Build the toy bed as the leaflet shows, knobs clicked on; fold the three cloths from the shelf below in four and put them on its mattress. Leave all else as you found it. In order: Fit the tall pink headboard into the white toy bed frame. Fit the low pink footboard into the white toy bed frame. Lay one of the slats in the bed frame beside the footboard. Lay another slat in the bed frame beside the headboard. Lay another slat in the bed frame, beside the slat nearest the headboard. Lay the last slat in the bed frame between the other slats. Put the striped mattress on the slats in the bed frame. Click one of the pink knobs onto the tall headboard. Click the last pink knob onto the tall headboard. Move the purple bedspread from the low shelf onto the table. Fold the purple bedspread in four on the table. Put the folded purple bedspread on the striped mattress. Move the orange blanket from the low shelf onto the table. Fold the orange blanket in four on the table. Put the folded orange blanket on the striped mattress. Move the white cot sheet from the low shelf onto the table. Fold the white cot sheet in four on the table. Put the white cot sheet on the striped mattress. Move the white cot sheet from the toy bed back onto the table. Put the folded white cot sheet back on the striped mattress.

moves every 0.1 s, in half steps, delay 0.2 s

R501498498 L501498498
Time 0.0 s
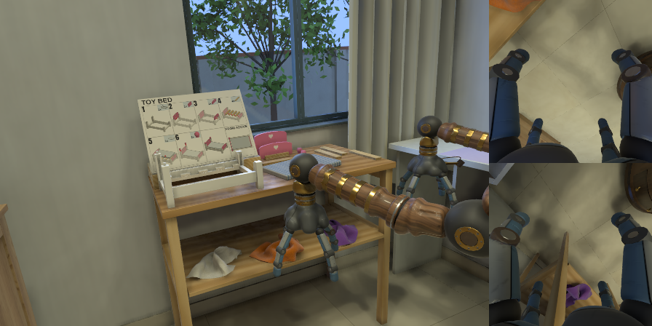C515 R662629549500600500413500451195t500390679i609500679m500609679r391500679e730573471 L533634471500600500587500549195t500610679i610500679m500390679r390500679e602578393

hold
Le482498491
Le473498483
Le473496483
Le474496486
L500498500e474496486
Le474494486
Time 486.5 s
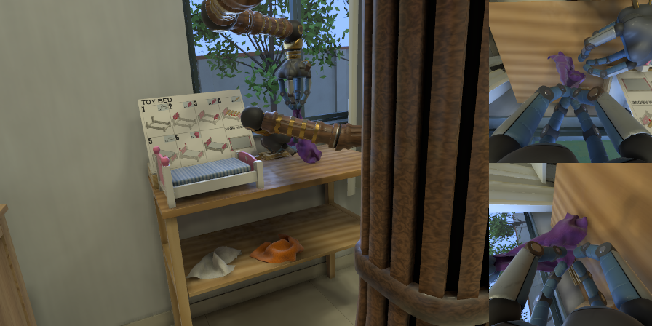C515 R538569575552550569422561515025t500477677i522500676m500521677r477500676e599551493 L547533590500600500457500410000t500509678i512502679m499490681r488498680e484453507

R501504510500510500500t500506497i491500496m500491496r509500496e471492498
R502506508500510500500t500499501i502500501m500503501r499500501e472492499
R500506507500510500500e471490501
R501504510502512501500m500507503e470490502
R501504510502512501500e472488503
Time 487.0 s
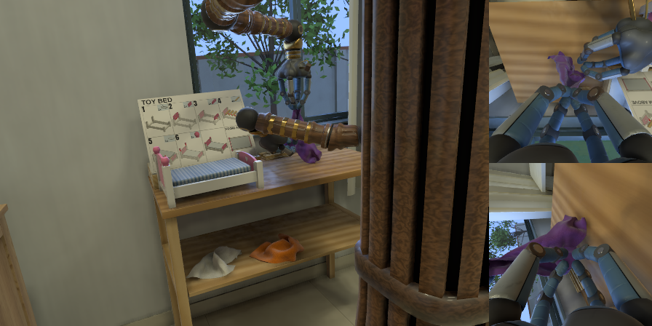C515 R538571577559550563424561522018t500480676i518500676m500517676r482500675e592549492 L547533590500600500457500410000t500509678i512502679m499490681r488498680e484453507

R502504508500510500500e473488504
R502504508500510500500e473486504
R502504508500510500500e473486504
R504504509500510500500e477486507
R511506512
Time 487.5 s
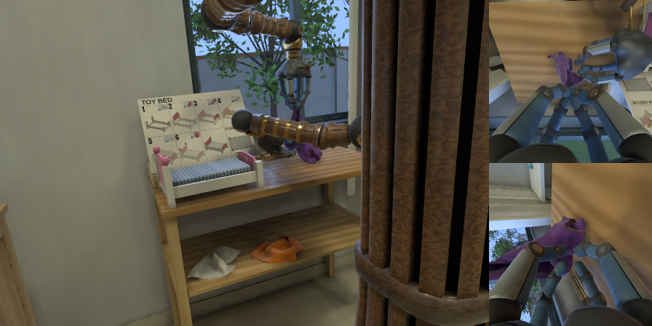C515 R539573580566550556427561531029t500476679i524500679m500524679r476500679e585547492 L547533590500600500457500410000t500509678i512502679m499490681r488498680e484453507

R519506512
R521506511
R518504509
R515502507
R510500504
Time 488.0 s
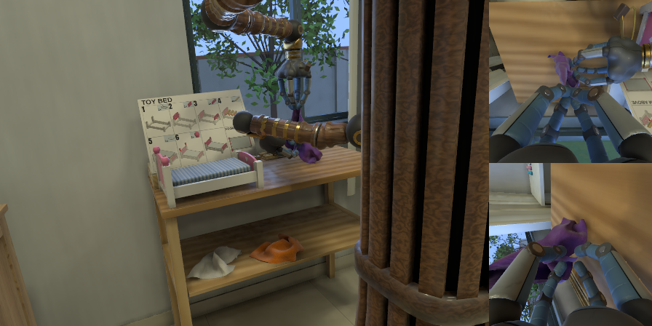C515 R542575584568550553429561534029t500476679i524500679m500524679r476500679e584546493 L547533590500600500457500410000t500509678i512502679m499490681r488498680e484453507

R504500500
hold
R501498498
hold
hold
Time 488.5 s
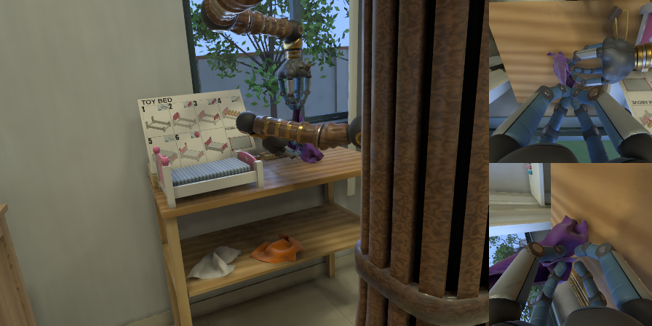C515 R545576585568550553428561534029t500476679i524500679m500524679r476500679e585547492 L547533590500600500457500410000t500509678i512502679m499490681r488498680e484453507

hold
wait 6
R500498500t500504500i497500500m500497500r503500500
R502498501t500505500i495500500m500495500r505500500
R503500502t500506500i495500500
R503500502t500505500i494500500m500495500r505500500
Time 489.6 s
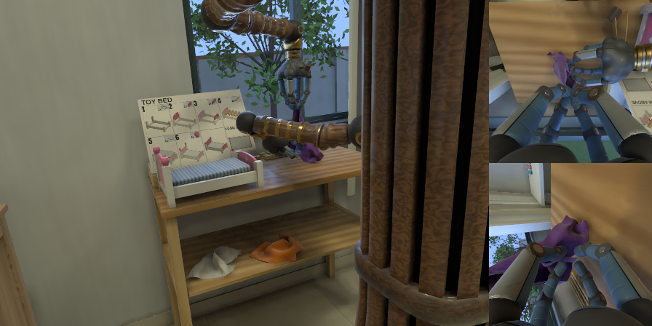C515 R545576585568550553428561534025t500478679i523500679m500523679r477500679e585547493 L547533590500600500457500410000t500509678i512502679m499490681r488498680e484453507

Rt500505500i494500500m500495500r505500500
R502498501t500506500i494500500m500495500r505500500
R503498502t500506500i494500500m500495500r505500500
R503498502t500506500i494500500m500494500r505500500
R503500502t500506499i493500499m500494499r506500499
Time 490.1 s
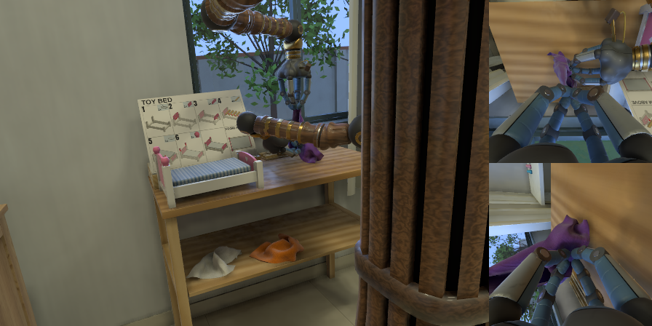C515 R545576586568550553429561534009t500487679i515500680m500516679r484500679e585546493 L547533590500600500457500410000t500509678i512502679m499490681r488498680e484453507

Rt500507499i492500499m500494499r506500499
Rt500508500i491500500m500493499r507500499
Rt500508499i490499499m500492500r508500500
Ri489499497m500490500r510499500
Rt500508496i490499496m500489497r511499497
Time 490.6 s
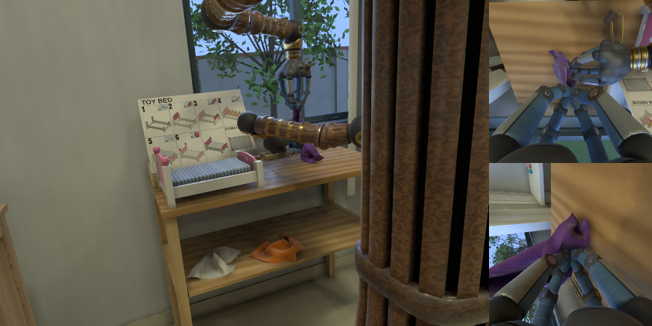C515 R546577587568550553429561534002t500491683i512501684m500512682r487501682e586546493 L547533590500600500457500410000t500509678i512502679m499490681r488498680e484453507

Rt500517492i478499489m500481488r519499487
Rt500525486i467499480m500470479r530500478
Rt500531482i460500474m501463473r536500472
hold
Rm502464475
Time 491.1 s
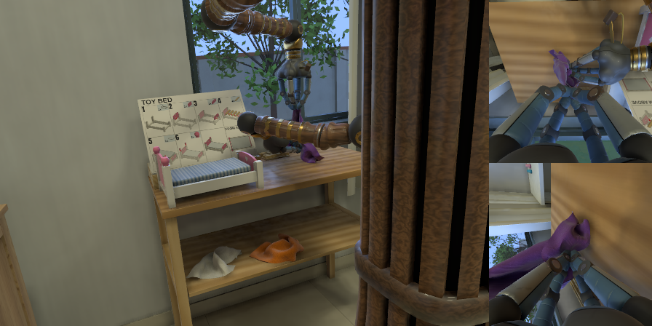C515 R546577587568550553428561534000t500492683i509501683m499510682r489500682e586546493 L547533590500600500457500410000t500509678i512502679m499490681r488498680e484453507

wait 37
R499496497500498500500
R500496493500496500500
R501496491500492500500
R500496488501490498500
R500496486503488499500
R499496483502486501500
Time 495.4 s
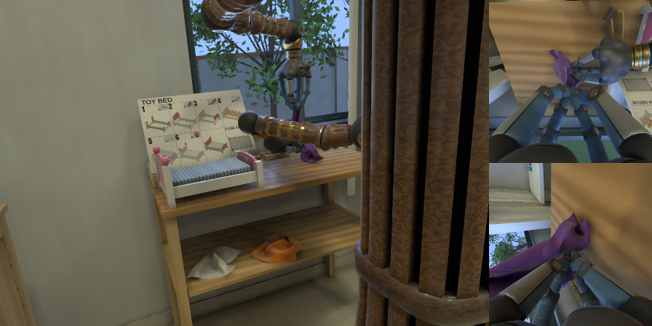C515 R545576586566551555427561531000t500493683i508502683m498510682r489501682e587548492 L547533590500600500457500410000t500509678i512502679m499490681r488498680e484453507

R500496481500484500500
R497494482500484500500
R499494483501486498500
R499494483501486498500
R500494481500484500500
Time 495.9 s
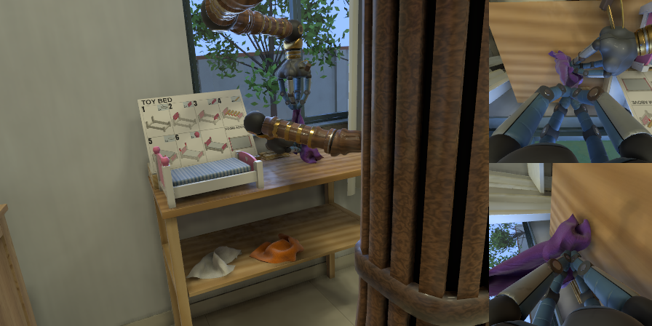C515 R545576583559550563424561522000t500493683i508502683m498510682r489501682e593553485 L547533590500600500457500410000t500509678i512502679m499490681r488498680e484453507

R500494481500484500500
R500494481501486498500
R497494482503486499500
R497496482502484501500
R499496483500484500500
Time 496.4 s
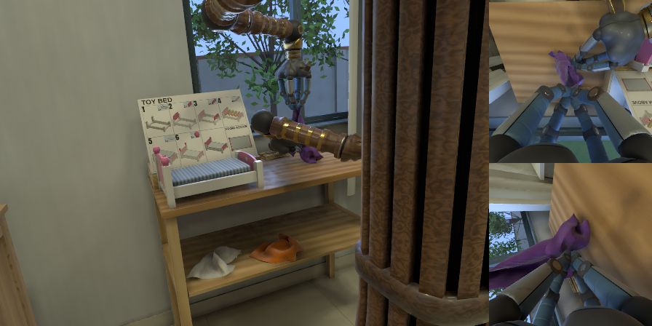C515 R544574578548550572422561510000t500493683i508502683m498510682r489501682e599558477 L547533590500600500457500410000t500509678i512502679m499490681r488498680e484453507

R500494486501488498500t500502497i498498496m502495497r505499497
R499494487501490498500t500501496m501496496
R499496490500492500500i497499495m501496496r505499497
R501498491500494500500t500503497
Rt500506496i492500495m500492496r509500495
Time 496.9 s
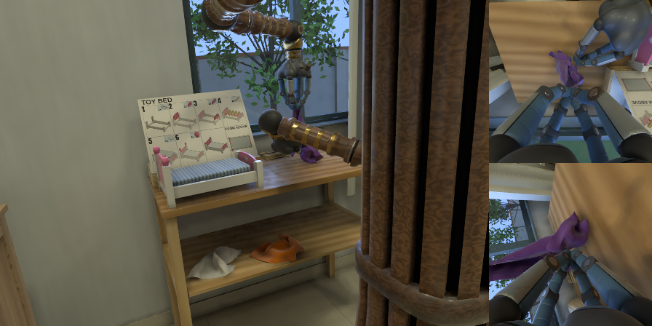C515 R544573575539550577421561500001t500490682i511501683m499511682r488500682e604561469 L547533590500600500457500410000t500509678i512502679m499490681r488498680e484453507

Rt500507496i490500494m500491495r510500494
Ri490500495
Rr509501495
Rt500506497
Re502498511
Ri491499495e507496519
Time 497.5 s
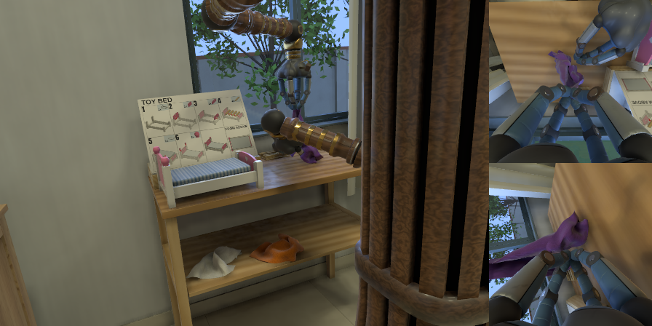C515 R544573574537550578421561498001t500490680i511501681m499511680r488500681e605561467 L547533590500600500457500410000t500509678i512502679m499490681r488498680e484453507

Rt500505497e508496521
Re508496521
Rm500492496r508501496e508496524
Re510494525
Ri492499496e512492526
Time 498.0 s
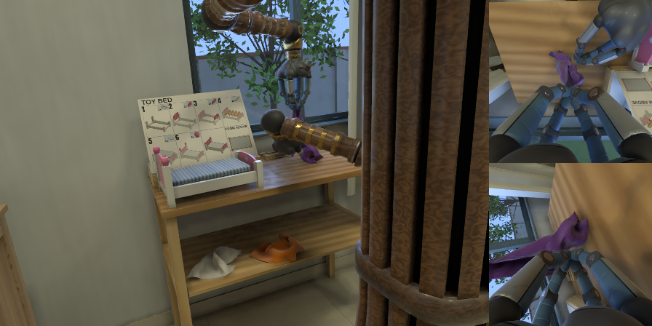C515 R543573574537550578421561498001t500490680i511501681m499511680r488500681e607561470 L547533590500600500457500410000t500509678i512502679m499490681r488498680e484453507

Ri492499495r508502495e511492528
Rm501493495e511492531
Rt500505497m501493496e512492534
Rm501493496e512490536
Rt500504497r507501496e512488536
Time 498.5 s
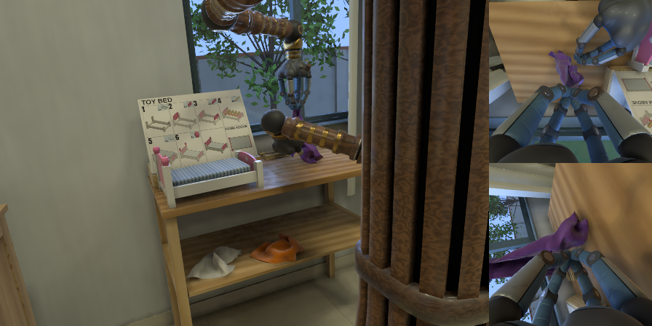C515 R544573574537550578421561498001t500490680i511501681m499511680r488500680e611560476 L547533590500600500457500410000t500509678i512502679m499490681r488498680e484453507

Ri492500496e513486539
Re514484542
Ri493500496m501493496e512482544
Re511480545
Re511480545
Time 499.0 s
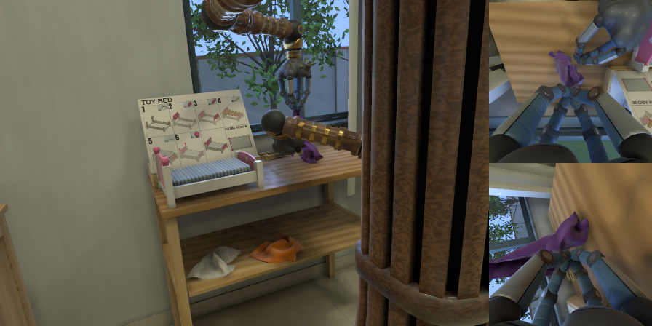C515 R544573574537550579421561498002t500490679i512501681m499511680r488500680e615557485 L547533590500600500457500410000t500509678i512502679m499490681r488498680e484453507

Ri493499496e510478547
Rm501494496e510476547
Rt500504497e509474546
Rt500502498i495499497m501495497r505502497e509478539 L499496497
R502494494497496501500t500493499i504499498m501505499r495502499 L499492497
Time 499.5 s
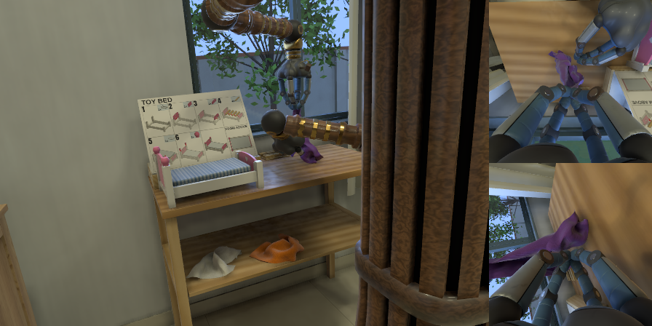C515 R544573574537550579421561498002t500490679i512501680m500511679r488500680e619552496 L547533590500600500457500410000t500509678i512502679m499490681r488498680e484453507

R505490489494490501500t500479502i518499500m501517500r482502500 L499486497
R507488485492486502500t500480500i525500501m501522500r476502501 L500478496
R511486483489482502500t500485499i517500500r483500500 L499474494
R512484481487478501500t500495499m500509501 L498470496e504482500
R514482478485476502500t500499500i501500499m500502500r499499499 L499466497
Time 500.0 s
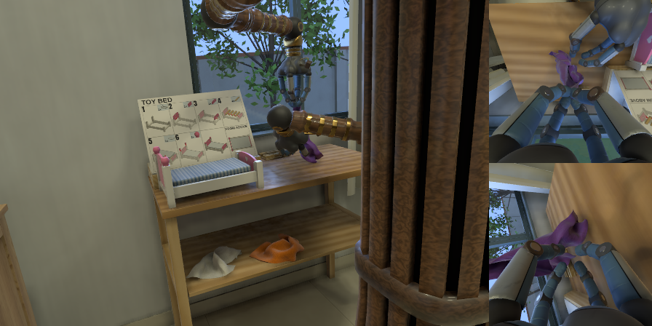C515 R545571572529554579421560488038t500470679i530500680m501528679r470502680e624550499 L547530590500600500457500410000t500509678i512502679m499490681r488498680e484452507

R514480478485474502500i499500500e550496496 L502464497
R514480478485474502500t500501500r501499500 L499464497
R514480478485474502500t500501500r501499500 L499464497
R512480477485474502500t500501500i499500500m499499500 L498464496
R512480477483474501500t500501500r501500500 L499464494
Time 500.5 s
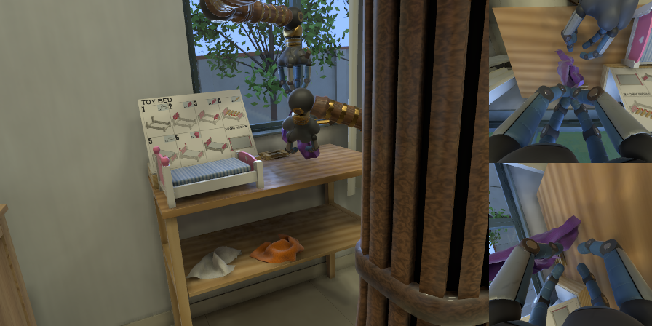C515 R548567566509565575426555461045t500467679i532500679m501532679r467501679e638550497 L547521590500600500457500410000t500509678i512502679m499490681r488498680e483447507

R517480477483474501500r501500500 L499464494
R525480480485476502500r501500500 L499464497
R537478483483478501500t500501500i499500500m500499500r501500500 L499464497
R554476487476482497500 L500466496e512482503
R566476490474488493500 L500468496e510480499
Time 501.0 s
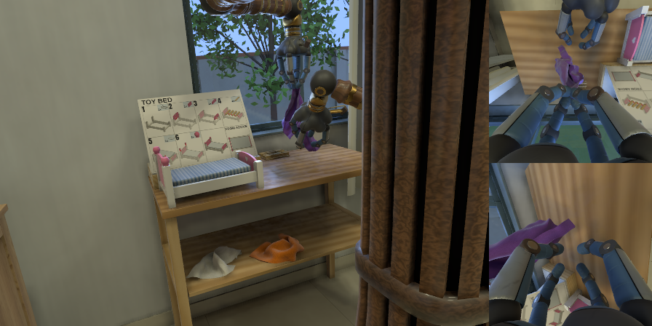C515 R552562560491576565438546437043t500469679i532500679m500531679r468500679e652548495 L547511590500600500457500410000t500509678i512502679m499490681r488498680e483443507

R575474494472490492500 L503468495
R583474493472490492500 L506470494
R584474495472490492500e551468509 L510472495
R584476495472490492500e572436532 L513476494
R585478500472490492500e586414543 L516478494
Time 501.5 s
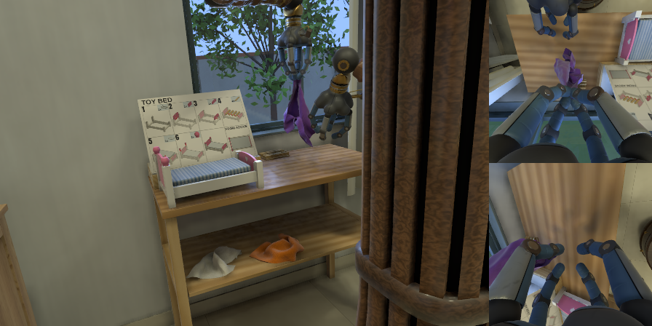C515 R572556557488589544449532420042t500469679i531500679m500531679r469500679e666543495 L548503589500600500457500410000t500509678i512502679m499490681r488498680e484438506

R587484506472492492500e590406541 L519480493
R583490511475496494500e592394535 L521482492
R582496517480498494500e592382528 L523484493
R583502522481500493500e583376522 L529486492
R585506526481502493500e561406508 L531488492
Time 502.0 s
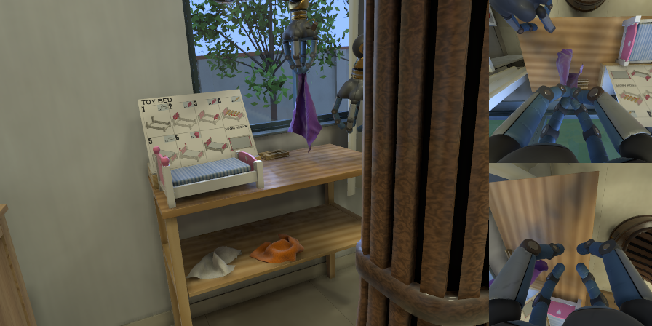C515 R593553557491597523457517411041t500470679i531500679m500531679r469500679e689521503 L553498589500600500457500410000t500509678i512502679m499490681r488498680e488435507

R584506528483502494500e539450491 L530488491
R578508526484500495500e525474487 L527490491
R566506523486500496500 L526490493
R553504517489500495500 L519492493
R538502510493500496500 L513494494
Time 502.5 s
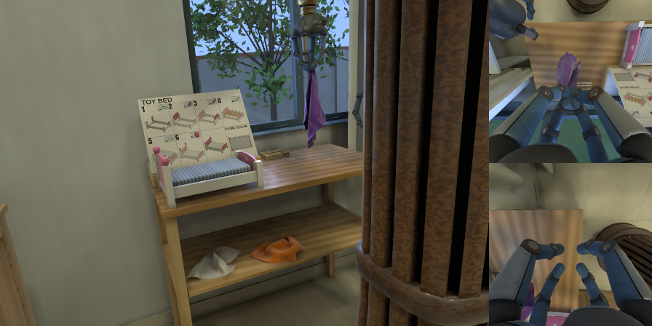C515 R618556564497600505458504409041t500469679i531500679m500531679r469500679e705500502 L562495587500600500457500410000t500509678i512502679m499490681r488498680e494433507

R525502506495502497500 L508496495
R511500502
R503498499501500498500
L499498494
hold
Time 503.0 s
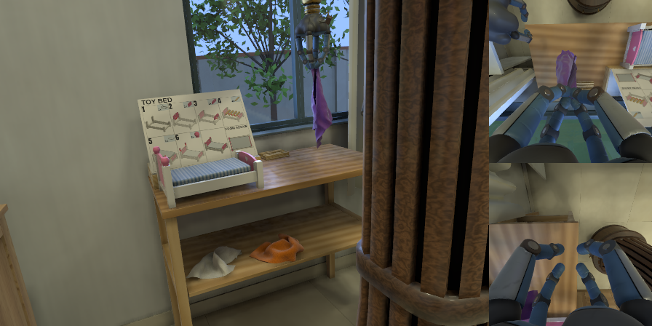C515 R626557566499600499457499410041t500469679i531500679m500531679r469500679e707498501 L565495587500600500457500410000t500509678i512502679m499490681r488498680e497433508

hold
hold
hold
hold
hold
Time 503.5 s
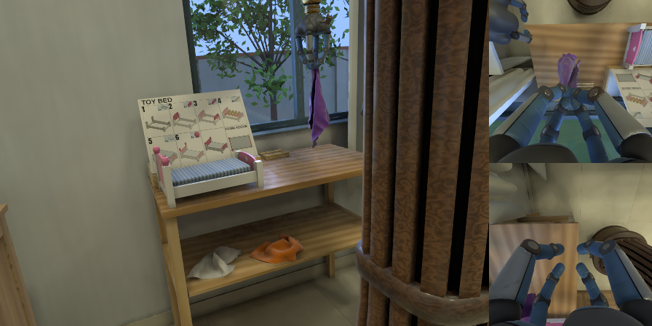C515 R626557566500600500457500410041t500469679i531500679m500531679r469500679e707498501 L565495587500600500457500410000t500509678i512502679m499490681r488498680e497433508

hold
hold
hold
hold
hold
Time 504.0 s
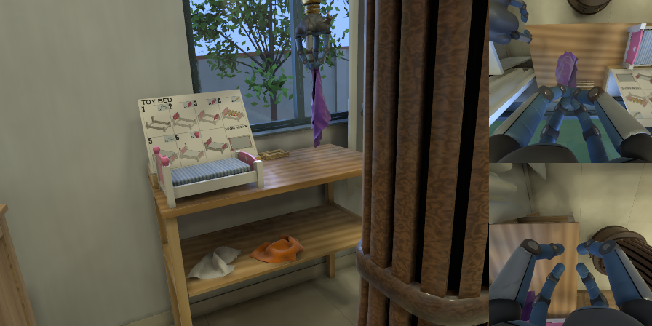C515 R626557566500600500457500410041t500469679i531500679m500531679r469500679e707498501 L565495587500600500457500410000t500509678i512502679m499490681r488498680e497433508

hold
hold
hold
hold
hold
